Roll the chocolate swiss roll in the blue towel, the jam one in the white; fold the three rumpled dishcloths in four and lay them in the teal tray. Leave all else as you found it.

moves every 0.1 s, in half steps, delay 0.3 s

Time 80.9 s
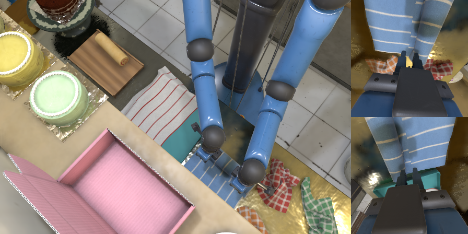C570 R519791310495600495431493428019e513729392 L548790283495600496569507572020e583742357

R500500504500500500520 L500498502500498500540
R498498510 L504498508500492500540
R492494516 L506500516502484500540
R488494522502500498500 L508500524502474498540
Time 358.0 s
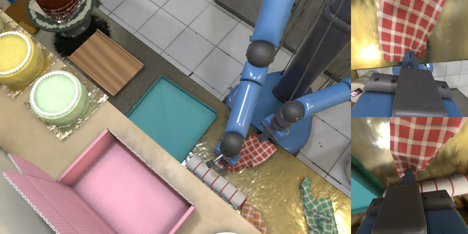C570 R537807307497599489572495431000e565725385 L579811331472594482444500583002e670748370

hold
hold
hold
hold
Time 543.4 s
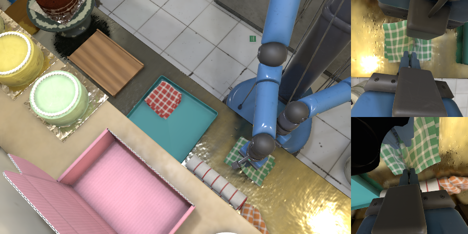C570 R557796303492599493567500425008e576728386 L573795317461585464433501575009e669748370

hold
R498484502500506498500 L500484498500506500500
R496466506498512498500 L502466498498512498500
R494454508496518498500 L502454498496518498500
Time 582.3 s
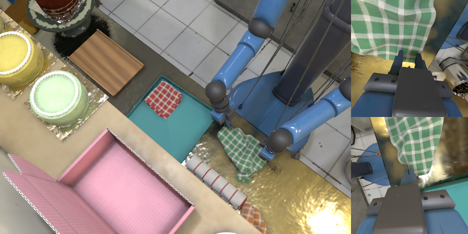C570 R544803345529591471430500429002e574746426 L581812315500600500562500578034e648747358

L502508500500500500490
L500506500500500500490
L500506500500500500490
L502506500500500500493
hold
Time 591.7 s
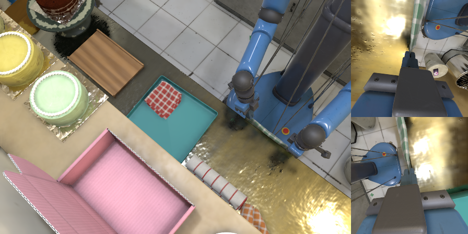C570 R566803353525593472431497428002e586749443 L606804316500600500569499572002e666749369

R466494464 L466494464
R466494464 L466494464
R466492464 L466494464
R466490464 L468492466
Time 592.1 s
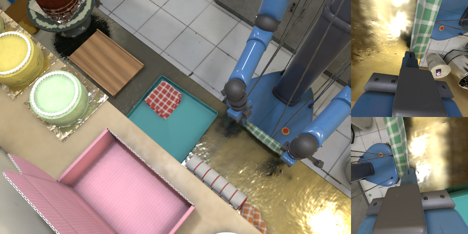C570 R558803345525593472431497428002e581748434 L598804307500600500569499572002e658748362

R468488464 L468488466
R468486466500500502500 L468484466498500502500
R468482466498500504500 L468480466
R470478466496500504500 L468478466498500504500
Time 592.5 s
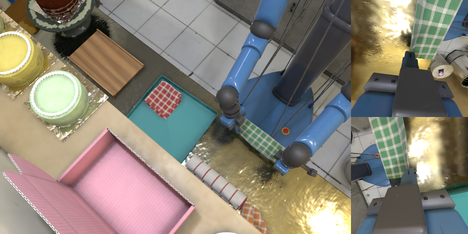C570 R551801337525593472431497428002e576746424 L590802300500600500569499572002e650747355

R470476468 L468476466496500504500
R468476468498500502500 L470476468
R468474468496500502500 L470476470498500502500
R470474468496500504500 L470474470498500502500
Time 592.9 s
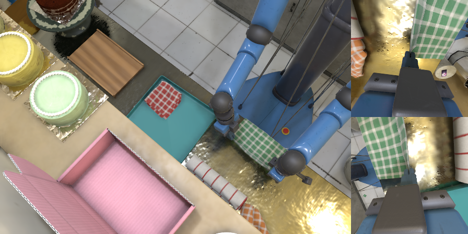C570 R544797330523593471431494428002e571744417 L583798292498600499569502572002e643744348

R472474470 L472472468496500504500
R474472470498500502500 L472472468
R474472472496500502500 L474474472498500502500
R478476476 L478476476498500502500
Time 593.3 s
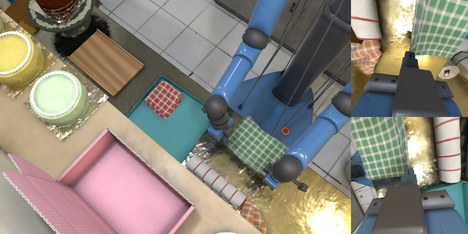C570 R537792323521592469431491428002e566741410 L576792285497600497569505572002e637741342

R482480482498500502500 L484480482498500502500
R488484488 L488484488498500502500
R494492494 L494492496
hold
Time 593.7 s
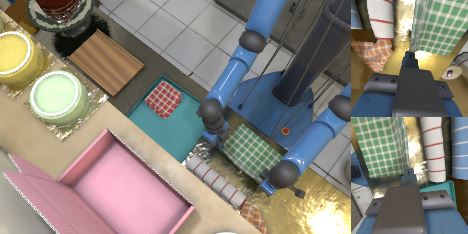C570 R532786317520592467431489428002e562737404 L571787279495600495569507572002e632737337

hold
hold
hold
hold
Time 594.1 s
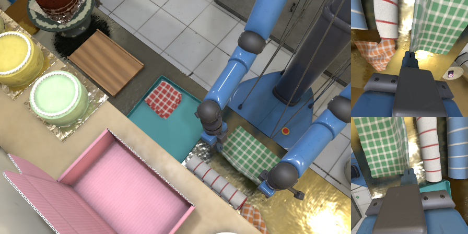C570 R530785315520592467431489428002e561736403 L570786278494600494569508572002e631736336

R506504506500502500500 L504506504500502500500
R510512514 L510512510498502500500
R516516520 L516516518498502502500
R520518524500502500500 L518518522498502502500
R522520524 L520518522496502502500
R524520524 L520518524496500504500
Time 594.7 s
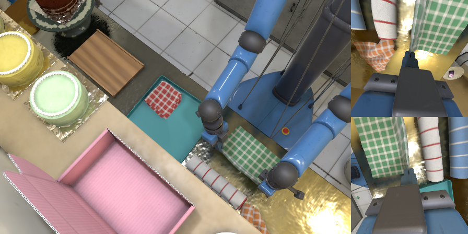C570 R531786317519592466431489429002e562737404 L571787279494600494569508571002e632737337

R524516524498500502500 L522518524496500506500
R524512526496500504500 L524514524494500506500
R524512526494500506500 L526512526494500506500
R524514526492500506500 L524512526494500506500
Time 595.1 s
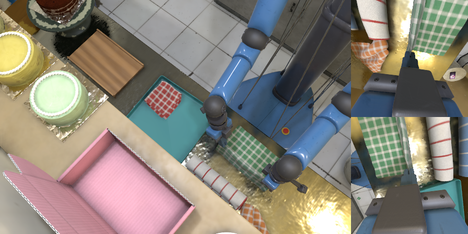C570 R536790322519592466430489429002e566740410 L575791284492599492570512571002e638741343

R524516524494500506500 L522516524
R522520522 L522522522498500502500
R520526520498500502500 L520526520498500502500
R518530518 L518528518
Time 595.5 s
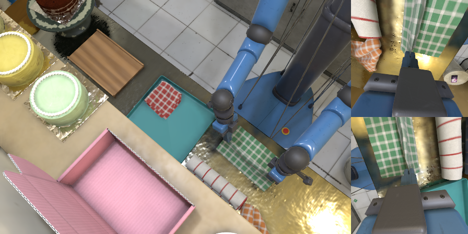C570 R541793327515591462431483430002e572744419 L580794289487598487569518570002e646745351

R516530518500500500500 L516530518
R516530518502500498500 L516532518
R514530516504500496500 L514530514504500496500
R512528512506500494500 L512526512506500494500
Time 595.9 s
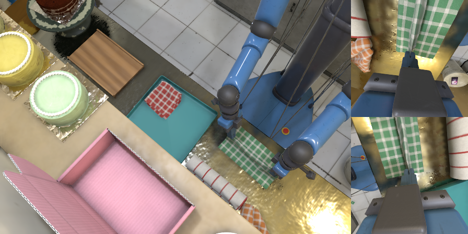C570 R546799332513591461431480430002e577747425 L585800294486598486569520570002e651747356

R508522508506500494500 L508520508506500494500
R504516504504500496500 L506518506504500496500
R502508504 L502508502502500498500
L502502502
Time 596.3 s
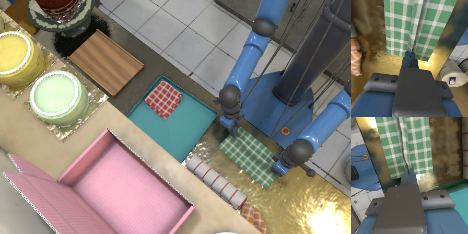C570 R549805335516592463430484430002e578747427 L588806297488599488569517570002e653747358

hold
hold
hold
R496494496 L496492496
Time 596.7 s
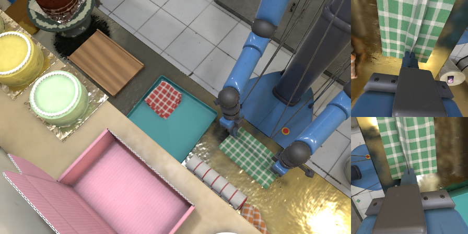C570 R550808336518592465430486430002e577747427 L588809298490599491570514571002e653747357

R492486492 L492486492
R490484490 L490484490
R490484490 L492486490
R494490492 L494490492
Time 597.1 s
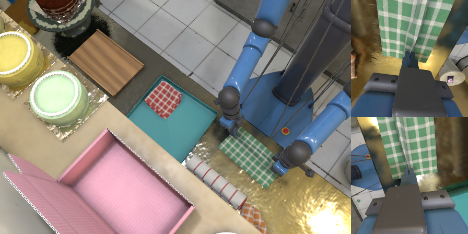C570 R549807336518592465430486430002e577747427 L588808297490599490570514571002e653747357

R498498496 L496498496498500502500
R502508500496500504500 L500506500496500504500
R502512502494500506500 L502512504494502506500
R502512504494500506500 L504514504494502506500
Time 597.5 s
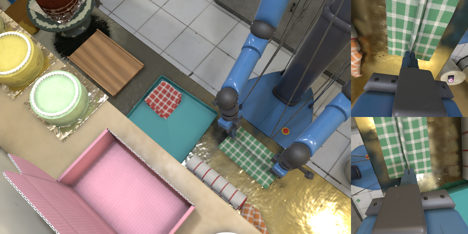C570 R547804334518592465430486430002e576746424 L586805295490599491570514571002e651747355

R502510504494500506500 L504512504494500504500
R502508502
hold
L498500498500500502500
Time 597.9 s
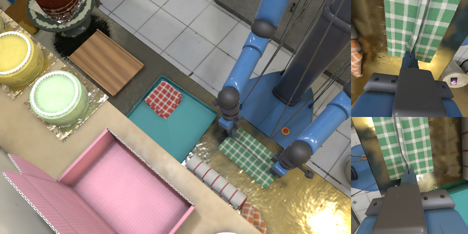C570 R548806334515591462431482430002e577747426 L587808296487598487570519569002e653747358

hold
hold
hold
R496490496 L500490498
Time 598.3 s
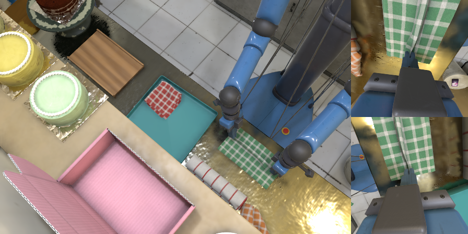C570 R548807334513591460431480430002e578747428 L587808296485598486569520569002e654748359

R492480492500498500500 L496480494500498498500
R488472486502496498500 L492472488502496498500
R484468482 L488466486502496498500
R482464480502498498500 L486464484502498498500
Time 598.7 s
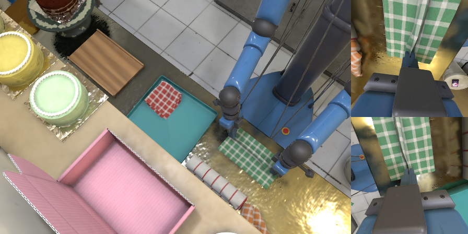C570 R548807334513591460431480430002e578747427 L587808296485598486569521569002e654748359

R482464480 L484464482
R480464480502500498500 L482466480502500498500
R480468478504500498500 L480466478504500498500
R478472476504500496500 L478472474504500496500
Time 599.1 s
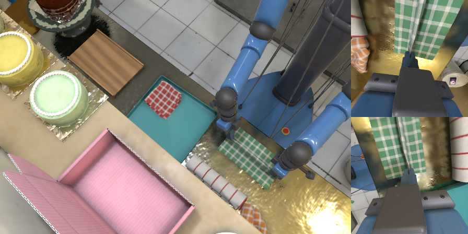C570 R544800330515591462432482429002e575746422 L584801293487598487568519571002e650747355

R474476472504500496500 L474478472504500496500
R470482468506500496500 L470482468504500496500
R470486466506500496500 L470486466506500494500
R480492478 L480492478
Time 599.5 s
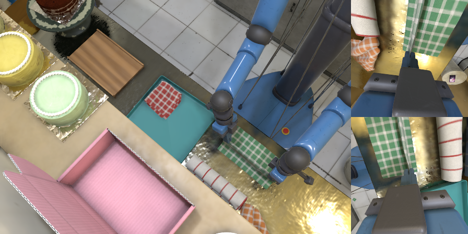C570 R540793325517592464432485428002e570743415 L580794288489599489568516572002e644744349

R494498494 L494498494500500500500
R512508512494500504500 L512508514494500506500
R526516528490500508500 L524514528490500508500
R532520534492500508500 L530520534492500508500
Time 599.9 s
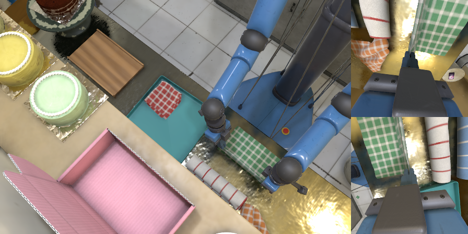C570 R534790319520592467432489428002e564738407 L574791281493599493568510572002e636740341

R530522532494500506500 L530522532494500506500
R524528528 L526528526496500504500
R520532524498500502500 L520532522
R518534520 L518534520
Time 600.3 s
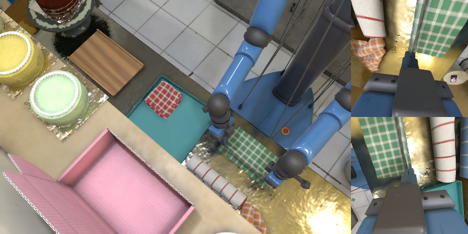C570 R538793324516591463432483428002e569743414 L578794286488598488568517571002e643744348

R518534520 L518534520498500500500
R516532518 L516534518
R514530514 L514530514
R510524510 L510524510
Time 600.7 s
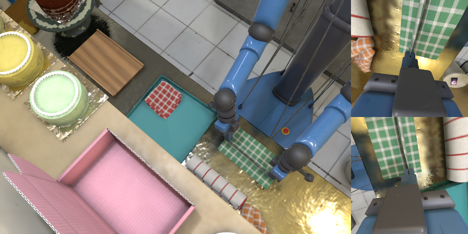C570 R543800329514591461433480429002e574745422 L583801291486598486567520571002e649746354

R506520506 L506518506
R502510502 L502510504
hold
R500500502 L502500500
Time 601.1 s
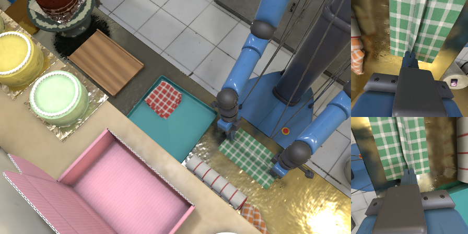C570 R546806332514591461433480429002e576746425 L586807294486598485567520571002e653747357

hold
L500500500
hold
R498496498 L498496498
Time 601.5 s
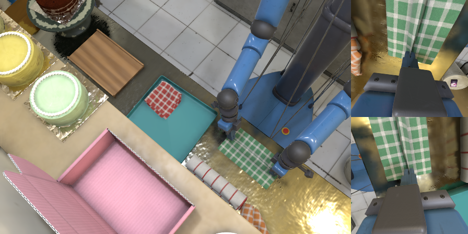C570 R546808332514591461433480429002e576746425 L586809295486598485567520571002e653747358

R494488494 L494486494
R490478488 L490478488
R486470484500500498500 L486470484502500500500
R484466482502500498500 L484468482502500498500
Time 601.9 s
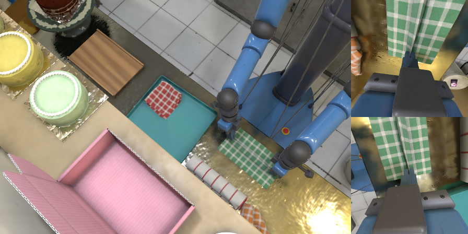C570 R546807332514591461433480429002e576746425 L586808295486598485567520571002e653747358

R482466480502500498500 L482468480502500498500
R480470480502500498500 L480470480502500498500
R480470478502500498500 L480470478502500498500
R480472476502500498500 L478470476502500498500
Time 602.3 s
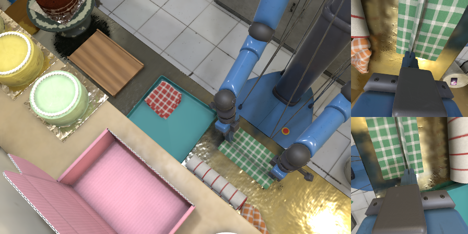C570 R543800329515591462432481429002e574745421 L583802291487598486568519571002e650746354

R478476476504500498500 L478476476504500498500
R474482474504500496500 L476482474506500496500
R470486468506500494500 L470486468506500494500
R470490468508500494500 L470490468506500494500
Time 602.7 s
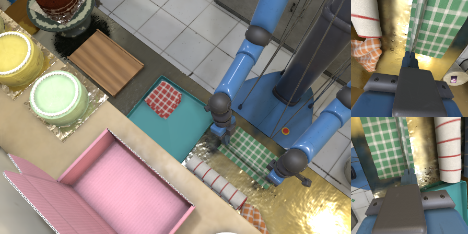C570 R538794324517591463432484428002e570743415 L578795286489599488568517572002e644744349

R474494472506500494500 L474494472506500494500
R488502486 L488502486
R502514504498500502500 L502514502498500502500
R514524518496500506500 L514524516494500504500
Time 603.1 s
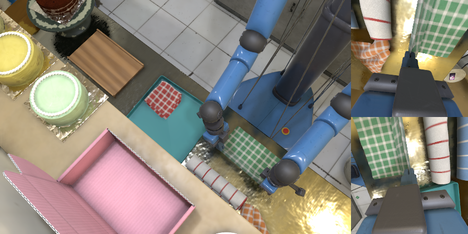C570 R532792317521592468432490428002e563738405 L572793280493599493568510572002e635739340

R522530522494500506500 L522528524494500506500
R524532524492500506500 L524532524492500508500
R522528522492500506500 L522530522492500508500
R520526522494500506500 L520526524492500506500
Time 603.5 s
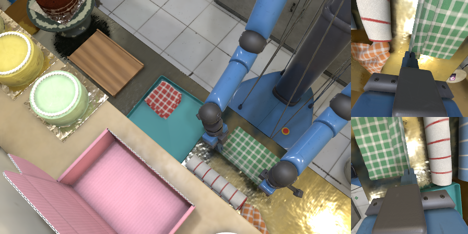C570 R533796318519592467432488428002e563737405 L573797280492599492568512572002e634739340

R522524524496500506500 L520522524494500504500
R524522526496500504500 L524522526
R524518528 L526520526
R524516528 L524516526500500502500
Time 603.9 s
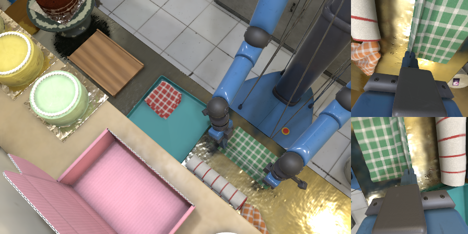C570 R538802323515591462432482429002e569742413 L578803286487598486568519571002e643744348

R522514524 L522514526
R520512520 L520512522
R516508516 L514508516
R508504510 L508504510
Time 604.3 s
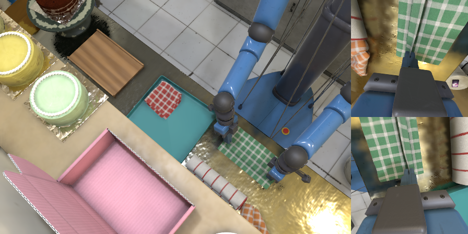C570 R543806329514591461433480429002e573745421 L583807291486598485567520571002e649746354

hold
L502500500
R500500500
hold
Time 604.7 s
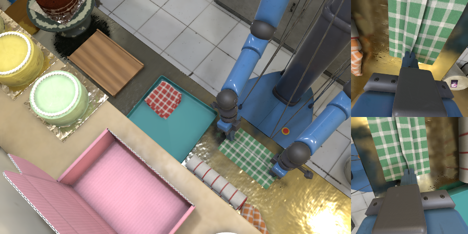C570 R546808332514591461433480429002e576746424 L586809294486598485567521571002e653747357

hold
R504500504 L502500504
R508500508498500502500 L506500508498500500500
R512500514 L512500512496500502500
R514498516498500502500 L516498516
R516500518498500502500 L518500520498500502500
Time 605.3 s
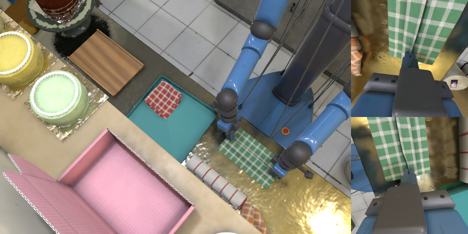C570 R546808332514591461433480429002e576746425 L586809294486598486567520571002e653747357

R518500518496500502500 L516500518498500502500
R518502520 L516500518498500502500
R516500518498500502500 L516500518498500502500
R516500516 L516502518498500502500
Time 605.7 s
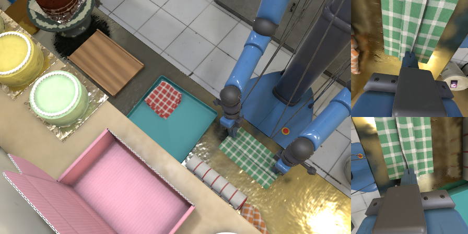C570 R549808335513590459433478429002e579747429 L589809298484597484567523571002e657748362

R516500516 L516502516498500502500
R512500514498500502500 L514500512
R508500510 L510500510
R504500506
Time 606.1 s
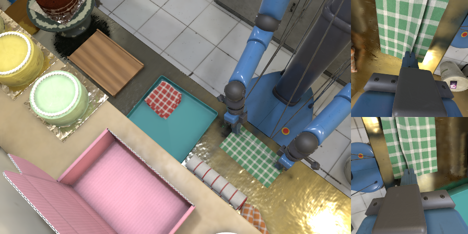C570 R553808339511590458433476430002e582748435 L593809302483597482567525570002e662749366

R502500502
hold
L500500500
hold
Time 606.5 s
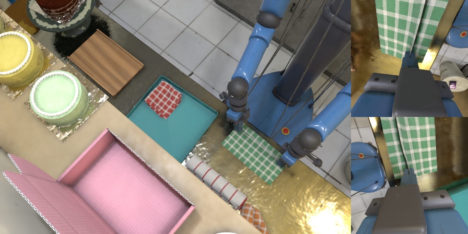C570 R555808342511590457433474430002e584748438 L595809304483597482566525570002e664749368

R502500502 L502500502
R506500506500502500500 L504500504500502500500
R510500510 L504500506500504500500
R512500514500504500500 L506500508500504500500
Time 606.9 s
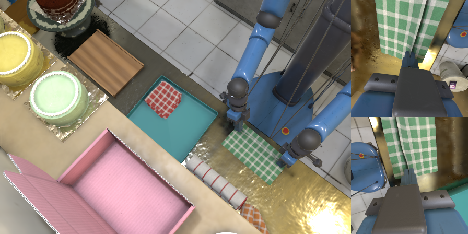C570 R555808342511590457433475430002e584748438 L595809304483597482566525570002e664749368

R514500516500506500500 L508500510500504500500
R514500516 L508498510500504500500
R514500516500504500500 L506498510500506500500
R514498514500506500500 L506500508500506500500
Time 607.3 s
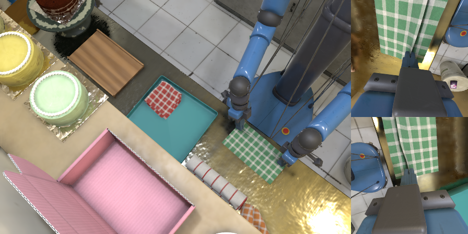C570 R557808344510590457432475431002e585749441 L596809305482597482568525569002e665749369

R514500516500506500500 L508500508500504500500
R514500516500504500500 L508500510500504500500
R512500514500504500500 L506500510500506500500
R512500512500504500500 L504500508
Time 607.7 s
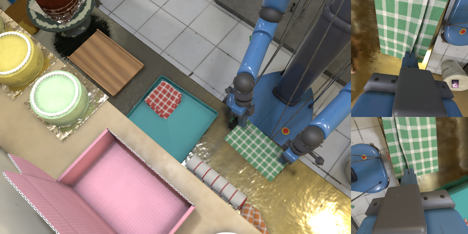C570 R560808347508590457429475434002e587748445 L597809307482597483571525566002e667748371

R510500510500504500500 L504500506500504502500
R508500508 L504500504
R504500504 L504500502
R500500502
